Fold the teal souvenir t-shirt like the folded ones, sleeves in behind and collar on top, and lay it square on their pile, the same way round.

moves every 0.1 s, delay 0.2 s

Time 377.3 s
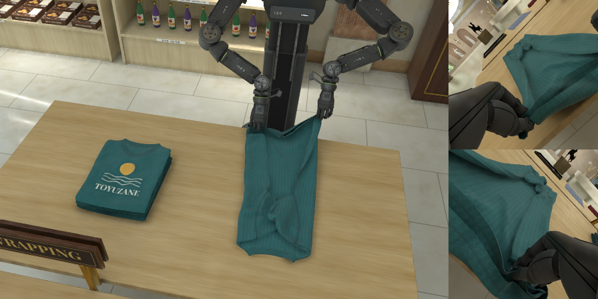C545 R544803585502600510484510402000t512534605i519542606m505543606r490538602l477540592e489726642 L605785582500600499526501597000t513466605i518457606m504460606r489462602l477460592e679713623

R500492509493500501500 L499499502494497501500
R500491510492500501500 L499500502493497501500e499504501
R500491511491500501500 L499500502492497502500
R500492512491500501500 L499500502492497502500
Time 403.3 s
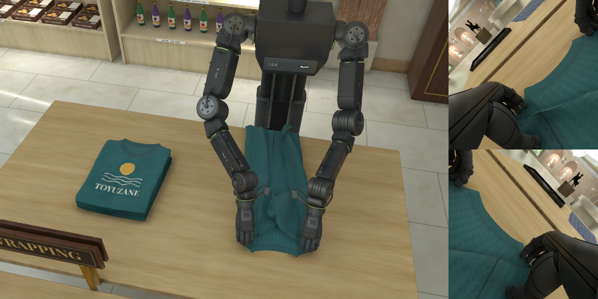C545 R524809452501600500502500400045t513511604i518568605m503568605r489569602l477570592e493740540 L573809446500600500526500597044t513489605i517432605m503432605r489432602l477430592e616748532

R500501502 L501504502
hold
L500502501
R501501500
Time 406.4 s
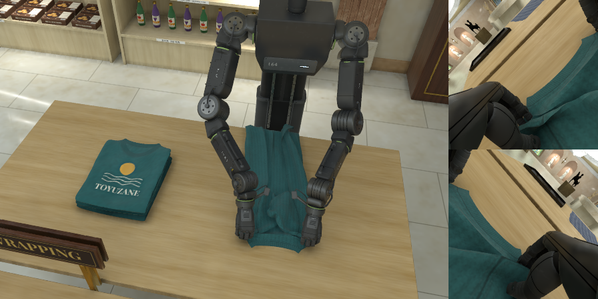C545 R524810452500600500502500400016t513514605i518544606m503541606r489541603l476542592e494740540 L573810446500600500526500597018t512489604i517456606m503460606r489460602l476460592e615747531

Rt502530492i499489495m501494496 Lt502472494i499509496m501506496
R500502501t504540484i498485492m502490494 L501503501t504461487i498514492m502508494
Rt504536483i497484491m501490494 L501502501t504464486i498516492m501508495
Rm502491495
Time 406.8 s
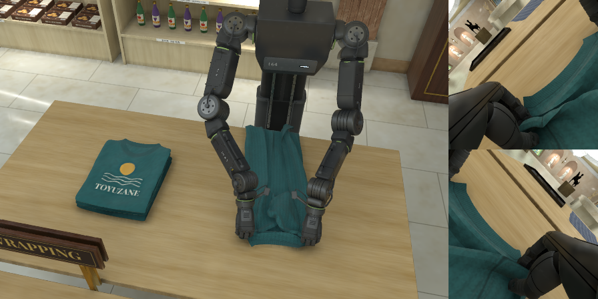C545 R524810452500600500502500400004t513522604i518539604m503538605r489538602l477540592e494740540 L573810446500600500526500597006t513482604i517462604m503464604r489461602l477461592e615748531

Rt504534484i497483491 Lt504467486i498517491
Rt504535483 Lt504466485i497517490
Ri497482490 L501503501t504465484
Rt504536483
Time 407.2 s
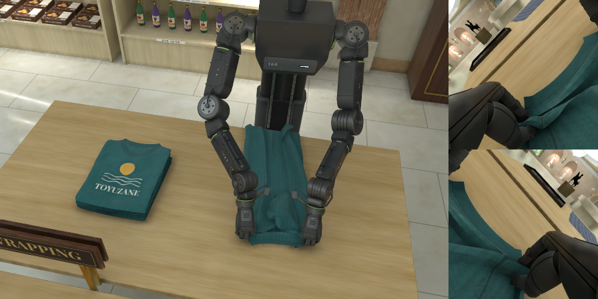C545 R525810452501600500502500400001t513525604i518539604m503537605r489538602l477540592e494740540 L573810446500600500526500597001t513477604i517463604m504463605r489461602l477461592e615748531

hold
Rt504537482 L500502501
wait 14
R500500500 L501501500
R499498500 L501499500499500501500
R499494499499500501500 L501494499
R500489499498500501500 L501490499498500501500
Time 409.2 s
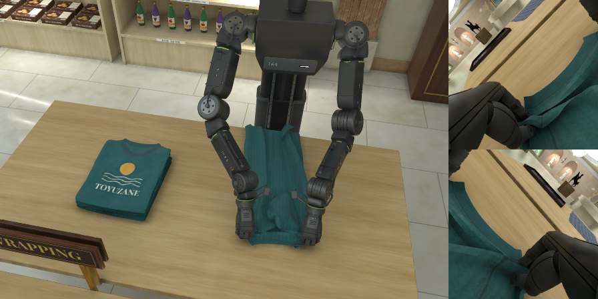C545 R525809452501600500502500400000t513525604i518538604m503538605r489538602l477540592e494740540 L573810446500600500526500597001t513476604i518462604m504463605r489461602l477461592e615748531

R500485499497500500500 L501485499497500500500
R500482500496500500500 L501482500496500500500
R500481500496500500500i497481489 L501481501
R500481501497500500500 L500481501497500501500
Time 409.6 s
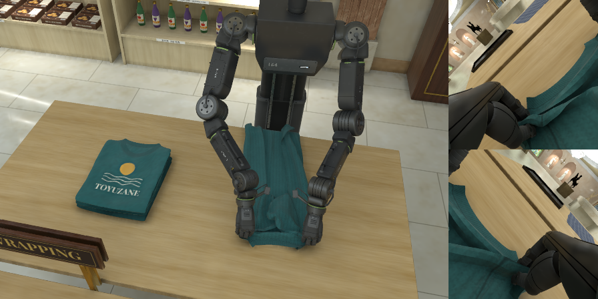C545 R524807451500600499502499400000t512528604i518539605m503537605r489538602l477540592e492740540 L573807445499600499526502597001t513476604i518462604m504463605r489461602l477461592e617748532

R500482501497500500500 L500481501497500501500
R500482502497500500500 L501481502496500501500
R500482503496500500500 L501482503496500501500
R500481504496500500500 L501482504496500501500
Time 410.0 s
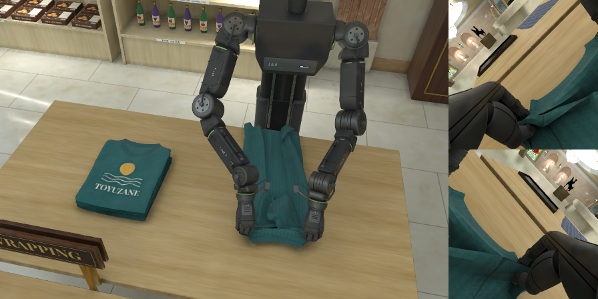C545 R524801451500600495502495400000t512528604i518540605m503537605r489538602l477540592e489739541 L573801445498600495526506596001t513476604i518462604m504463605r489461602l477461592e619749533

R500482506496500500500 L500482505497500501500
R500482506496500500500 L501482506497500501500
R501483507497500499500 L501483507497500501500
R500484507497500500500 L501484507497500501500
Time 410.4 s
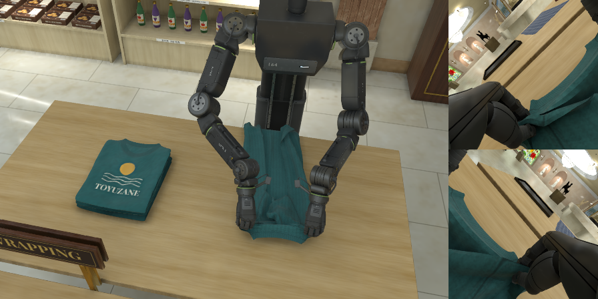C545 R524795452499600490502490400000t512528604i518540605m503537605r489538602l477540592e485739543 L573795446497599490526510596001t513476604i518462604m504463605r489461602l477461592e622751535

R501488506 L500487506
R500491504498500500500 L500491504498500500500
hold
hold
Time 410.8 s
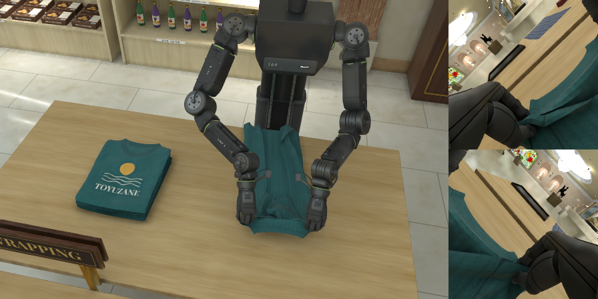C545 R525790454499599487502487401000t512529604i518540605m503537605r489538602l477540592e482739545 L573790447496599487525514596001t513475604i518461604m504462605r489461602l477461592e625752537

hold
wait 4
R501498502 L501497503
R501495504 L501495504
R501491506499500500500 L501491506499500500500
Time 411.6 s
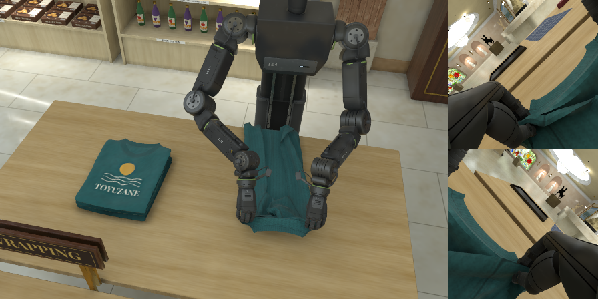C545 R525788454500599486502486401000t512529604i518540605m503537605r489538602l477540592e481739545 L573789448496599486525515596001t513475604i518461604m504462605r489461602l477461592e625752538

R501487509498500500500e491497503 L501487508498500501500
R501483512497500499500e488496505 L500482511497500501500
R501479514496500499500 L500479514496500501500
R501477515496500499500 L501477516496499501500
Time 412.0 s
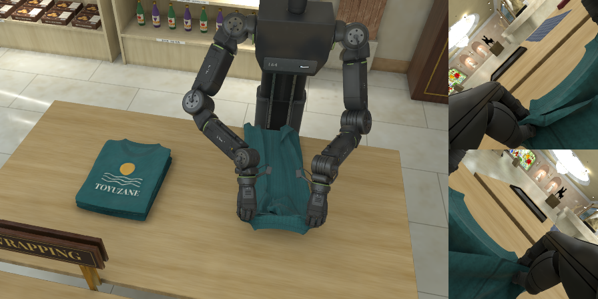C545 R525786455500599485502485401000t512529604i518540605m503537605r489538602l477540592e480739546 L573787449496599485525515595001t513475604i518461604m504462605r489461602l477461592e626753539

R501476516495500500500 L501476516496499501500t504466484
R501476517495499500500 L501476517496500501500
R501477517496499500500 L501476517496500501500
R501477517496500499500 L502476517496500500500
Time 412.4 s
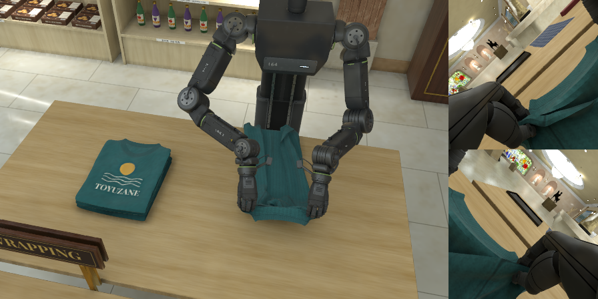C545 R525779460500598480502480402000t512529604i518540605m503537605r489538602l477540592e475738549 L574779453495598481525520595001t513475604i518461604m504462605r489461602l477461592e629754542

R501477517496500499500 L502477517496500500500
R502477518496500499500 L501477518496500501500
R501477518496500500500 L501477518496500501500e509501506
R502478519496500500500 L501477518496500501500
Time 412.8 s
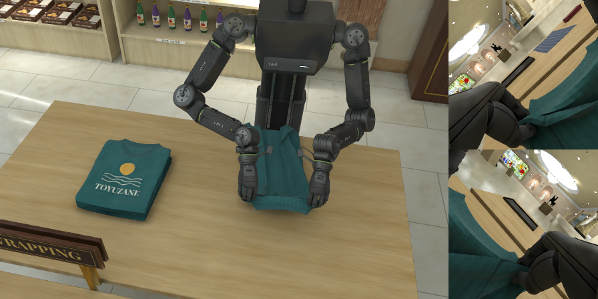C545 R526771465501597475502475403000t512529604i518540605m503537605r489538602l477540592e471738552 L574771459494597476524525594001t513475604i518461605m504462605r489461602l477461592e632756545

R501477519496500500500 L502477518496500501500
R502477519496500500500 L501478519496500501500
R501478519496500500500 L502478520496500501500
R501479519496500500500e491495504 L502478520496500501500
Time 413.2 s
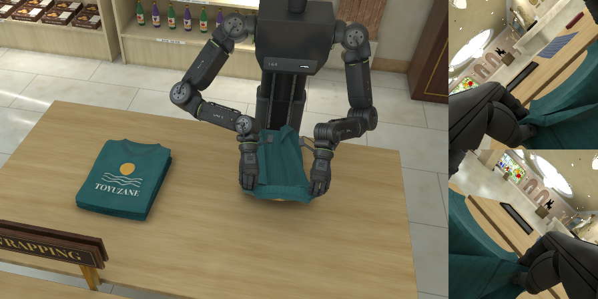C545 R527764471501596470502470405000t512529604i518540605m503537605r489538602l477540592e468737555 L575764464492595471524530592001t513475604i518461605m504462605r489461602l477461592e635756547

R501479519496500499500 L502479519496500501500
R502481517496500499500 L501482517497500501500
R501484515497500500500 L501484515497500500500
R501489511498500500500 L501488511498500500500
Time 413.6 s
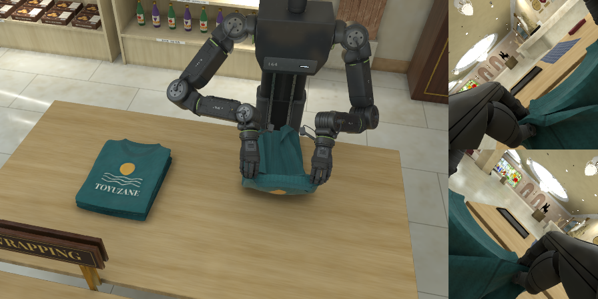C545 R527757477501594466502466406000t512529604i518540605m503537605r489538602l477540592e465736557 L576756470491594467523534591001t513475604i518461605m504462605r489461602l477461592e637757550

R500492508 L501492508
R501495505499500500500
hold
hold
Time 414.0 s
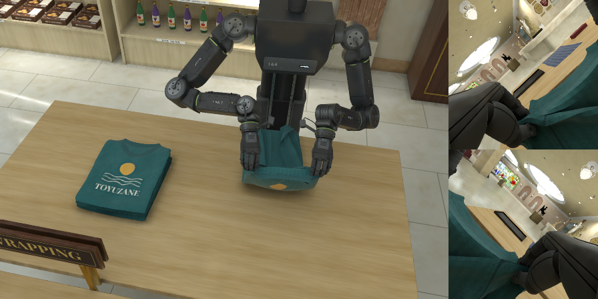C545 R528752480501593463502463407000t512529604i518540605m503537605r489538602l477540592e463735558 L576752474491593464523537590001t513475604i518461605m504462605r489461602l477461592e638757551

hold
hold
B496500500
B487499501
B474497503
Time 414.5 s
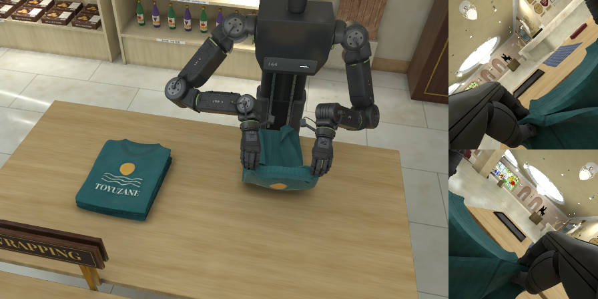C545 R528752481501593463502463407000t512529604i518540605m503537605r489538602l477540592e463735558 L576752475491593464523537590001t513475604i518461605m504462605r489461602l477461592e638757551

L500497505499500500500 B461496505
B450495506
L500497505 B442494506
B438493507
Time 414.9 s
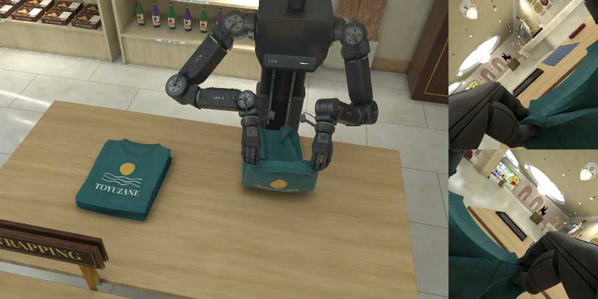C545 R529752490501593463503463407000t512529604i518540605m503537605r489538602l477540592e464735568 L577752484491593464523537590001t513475604i518461605m504462605r489461602l477461592e639758562

B437493507
B439494507
B444495506
B451495506
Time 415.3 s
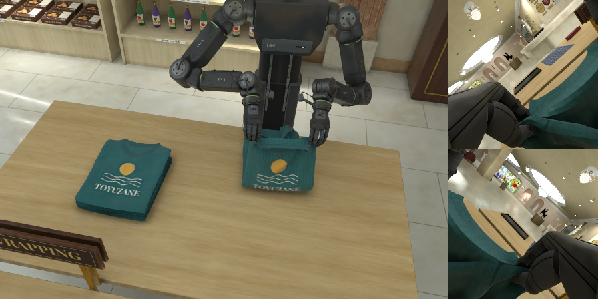C545 R532751517502593462505462407000t512529604i518540605m503537605r489538602l477540592e465735592 L580751512492593464521537590001t513475604i518461605m504462605r489461602l477461592e640757590

B461496505
B473497503
B486499501
hold
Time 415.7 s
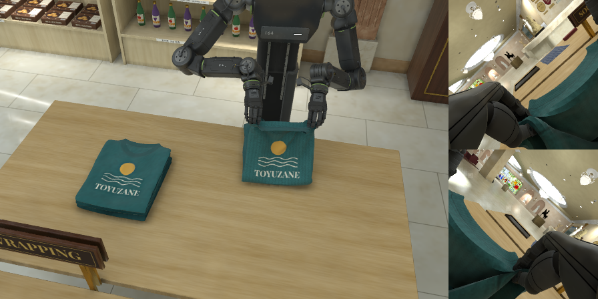C545 R534751538503593462506462408000t512529604i518540605m503537605r489538602l477540592e466735611 L582751534492593463519538591001t513475604i518461605m504462605r489461602l477461592e640757612

hold
hold
R500499502
hold
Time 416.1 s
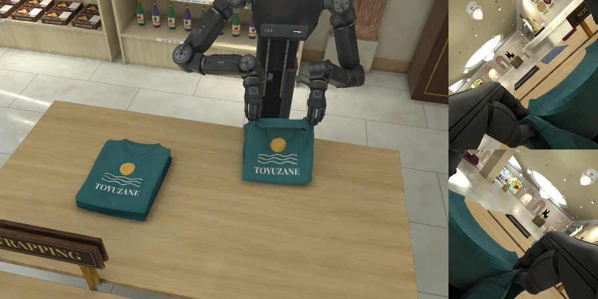C545 R534752540503593463506463407000t512529604i518540605m503537605r489538602l477540592e466735615 L582752536492593464519537591001t513475604i518461605m504462605r489461602l477461592e640757616

hold
hold
hold
hold
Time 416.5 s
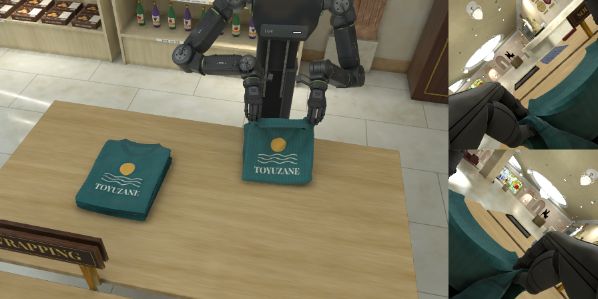C545 R534752541503593462506462408000t512529604i518540605m503537605r489538602l477540592e466735615 L582751537492593463519537591001t513475604i518461605m504462605r489461602l477461592e641757616

hold
hold
R500499502
hold
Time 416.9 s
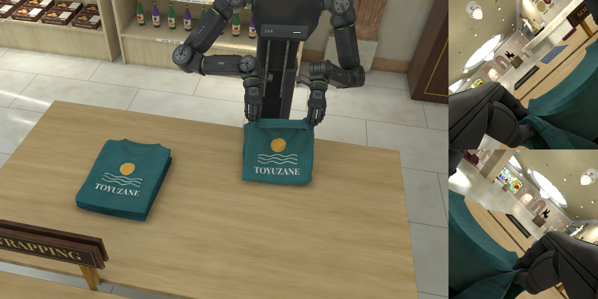C545 R534752540503593463506463407000t512529604i518540605m503537605r489538602l477540592e466735615 L582752536492593464519537591001t513475604i518461605m504462605r489461602l477461592e641757616

hold
hold
hold
hold
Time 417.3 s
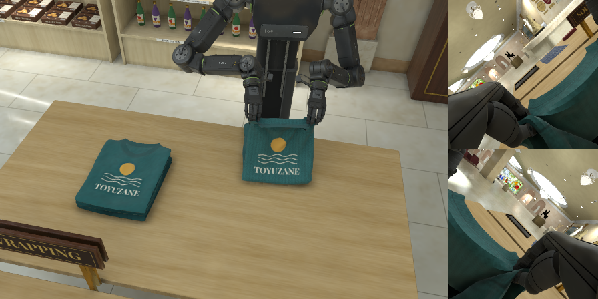C545 R534752541503593463506463408000t512529604i518540605m503537605r489538602l477540592e466735615 L582752537492593464519537591001t513475604i518461605m504462605r489461602l477461592e641757616

hold
hold
hold
hold
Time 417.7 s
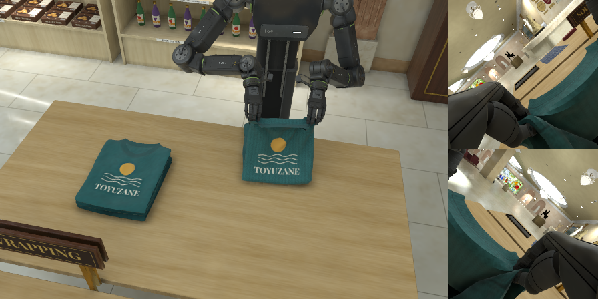C545 R534752541503593463506463408000t512529604i518540605m503537605r489538602l477540592e466735615 L582752537492593464519537591001t513475604i518461605m504462605r489461602l477461592e641757616

hold
hold
hold
hold
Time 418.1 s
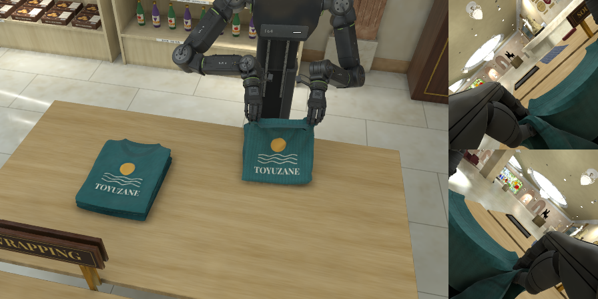C545 R534752540503593463506463408000t512529604i518540605m503537605r489538602l477540592e466735615 L582752537492593464519537591001t513475604i518461605m504462605r489461602l477461592e641757616

hold
hold
hold
hold
hold
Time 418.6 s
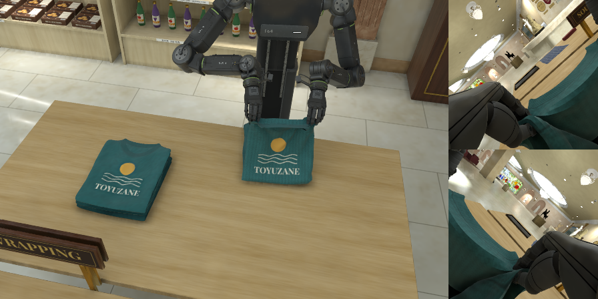C545 R534752540503593463506463408000t512529604i518540605m503537605r489538602l477540592e466735615 L582752537492593464519537591001t513475604i518461605m504462605r489461602l477461592e641757616

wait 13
R500499500 L500499500 B499500500
R500499499 L500499499 B498500500
R501499497 L501499497 B496499500
R501499496 L501499496 B495499500
R500499495 L500499495 B494499501
R500499493 L500499493 B493499501
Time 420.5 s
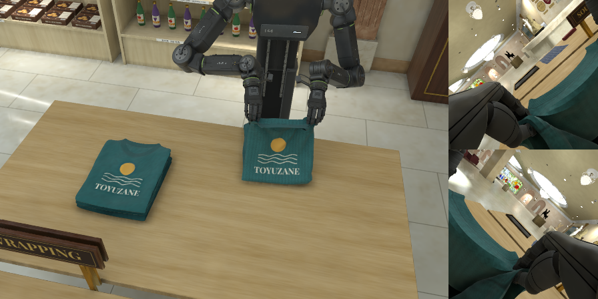C545 R534752541503593463507463407000t512529604i518540605m503537605r489538602l477540592e466735616 L582752537492593464519537591001t513475604i518461605m504462605r489461602l477461592e640757617

R501499491 L501499491 B492499501
R501499490 L501499490 B491499500
R501499489 L501499489 B489499500
R501499488 L501499488 B488499501
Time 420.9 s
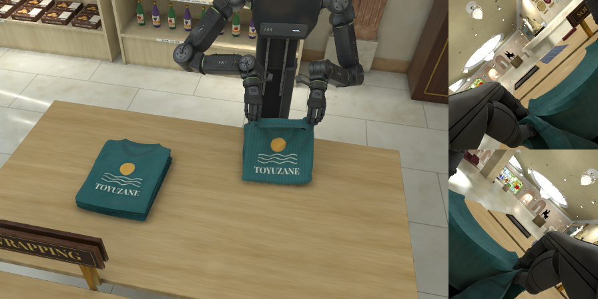C545 R534752541503593463507463407000t512529604i518540605m503537605r489538602l477540592e467735617 L582752537493593464519537591001t513475604i518461605m504462605r489461602l477461592e640757618

R500499488 L501499487 B488499501
R501499486 L501499485 B487498501
R500499484500501500500 L501500483500501500500 B486498501
R500499483 L500499483 B486498501
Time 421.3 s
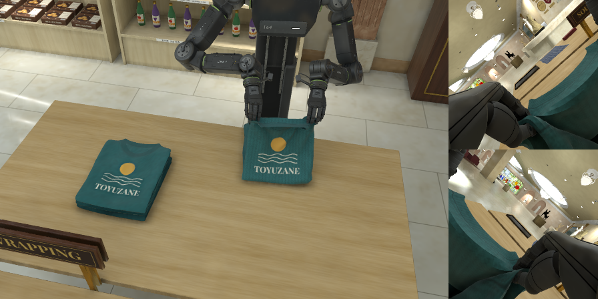C545 R534752542503593463507463408000t512529604i518540605m503537605r489538602l477540592e468735620 L582752538493593464519537591001t513475604i518461605m504462605r489461602l477461592e639756621

R501498484 L501499483 B485498500
R501499483 L501499482 B484498501
R501499482 L501498482 B484498501
R501499482 L501499482 B484498501
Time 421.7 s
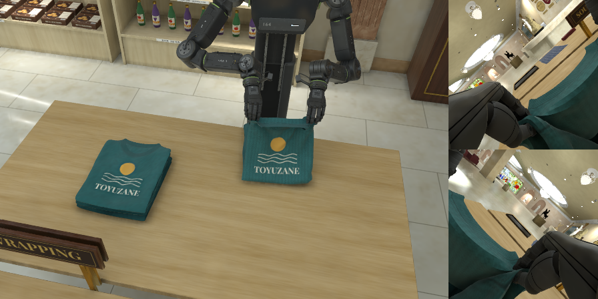C545 R533752542503593463506463407000t512529604i518540605m503537605r489538602l477540592e470734623 L582752538492593464519537591001t513475604i518461605m504462605r489461602l477461592e637754623

R501499481 L501499480 B483498501
R501499481e508495489 L501499480 B483498501
R501498481499501500500e509494489 L501498480 B483498501
R501499481 L501499480 B483498501
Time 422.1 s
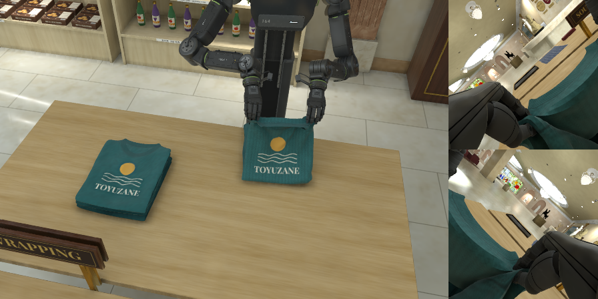C545 R533752542503593463507463407000t512529604i518540605m503537605r489538602l477540592e472734627 L582752538492593464519537591001t513475604i518461605m504462605r489461602l477461592e635752627

R501499480 L501499480499501500500 B483498501
R501499481 L501499481 B483498501
R500499481 L501499481 B483498501
R501499482 L501499481 B484498501
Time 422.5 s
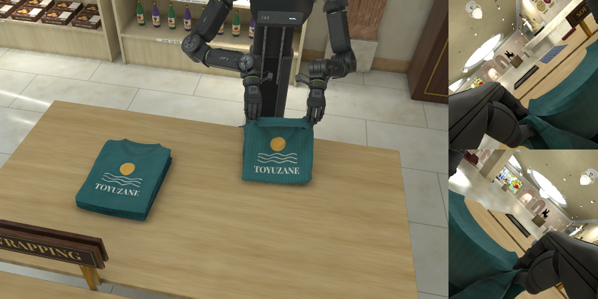C545 R534752542503593463506462408000t512529604i518540605m503537605r489538602l477540592e475732631 L582752538492593464519537591001t513475604i518461605m504462605r489461602l477461592e633749630

R501498482 L501499482500500500500 B485498501
R501499482 L501499482 B485498501
R501499483 L501499483 B485498501
R500499485 L501499484 B486498501
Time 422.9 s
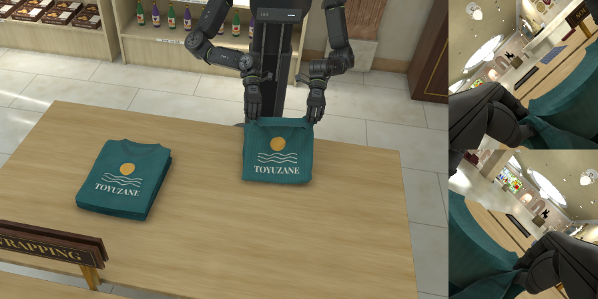C545 R533752543503593462506462408000t512529604i518540605m503537605r489538602l477540592e478731634 L582752539492593463519537591001t513475604i518461605m504462606r489461602l477461592e631747634

R500499486 L501499485 B487498501
R500499486500501500500 L501499486 B488498501
R500499487 L501499486 B489499501
R501499488 L501499488 B489499500
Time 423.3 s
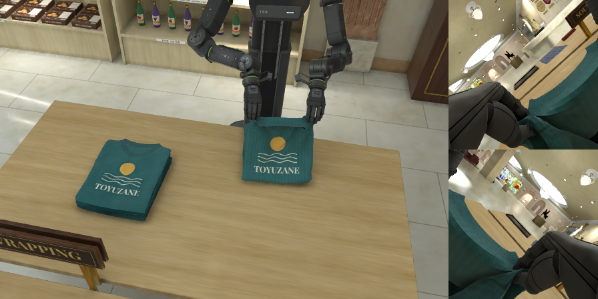C545 R533752543503593463507462408000t512529604i518540605m503537605r489538602l477540592e480730638 L582752539492593464519537591001t513475604i518461605m504462606r489461602l477461592e628744636

R501499490 L501499489 B490499500
R501498491 L501499491 B492499501
R500498492 L500498492 B493499501
R500499493 L500499493500501500500 B494499500
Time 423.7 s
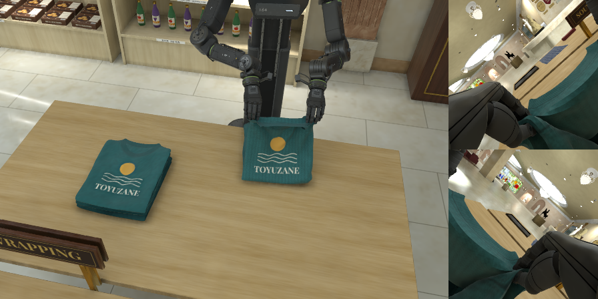C545 R533752543503593463506463407000t512529604i518540605m503537605r489538602l477540592e483728640 L582752539492593464519537591001t513475604i518461605m504462606r489461602l477461592e626741638

R500499495 L500499495 B495499500
R500499497 L500499497 B496500500
R500499498 L501499498
L501499499
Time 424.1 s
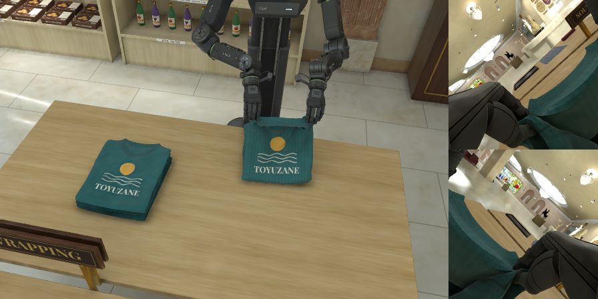C545 R533752543503593463506463407000t512529604i518540605m503537605r489538602l477540592e485727641 L582752538492593464520537591001t513475604i518461605m504462606r489461602l477461592e625739639

hold
hold
R500499501
hold
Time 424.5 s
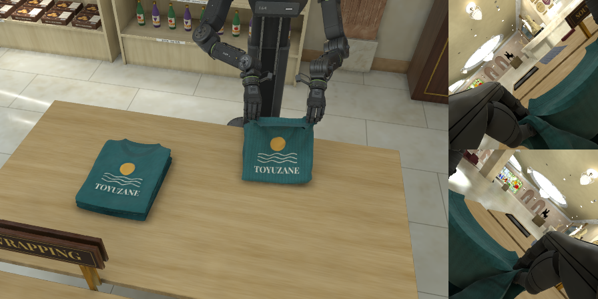C545 R533752542503593463506463407000t512529604i518540605m503537605r489538602l477540592e485727641 L582752538492593464520537591001t513475604i518461605m504462606r489461602l477461592e625739639

hold
hold
hold
hold
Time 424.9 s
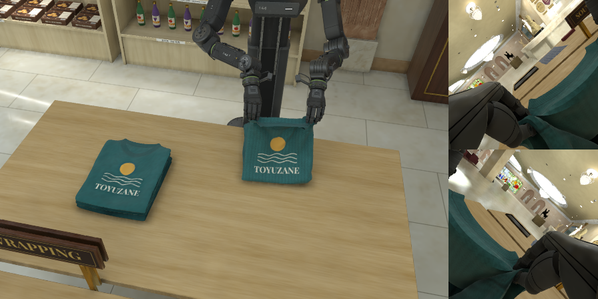C545 R533752542503593463506463407000t512529604i518540605m503537605r489538602l477540592e485727641 L582752538492593464520537591001t513475604i518461605m504462606r489461602l477461592e625739639

Le508493496
Le516487493
Le522482491
Le520482492
R500500502 L501500503
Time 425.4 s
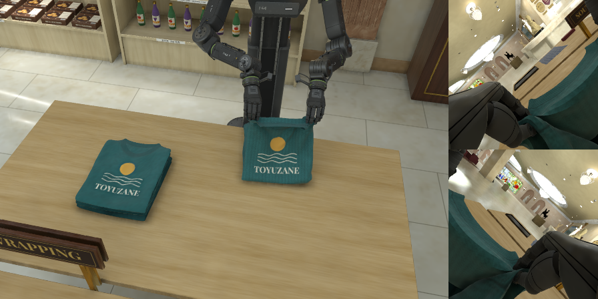C545 R533752542503593463506463407000t512529604i518540605m503537605r489538602l477540592e485727641 L581752538492593463520537591001t513475604i518461605m504462606r489461602l477461592e627737639

R500501504499500500500 L500501504
R499503506 L500503506499500500500
R499506509498500500500 L499506509498500501500
R499509511497500500500 L500508512497500501500
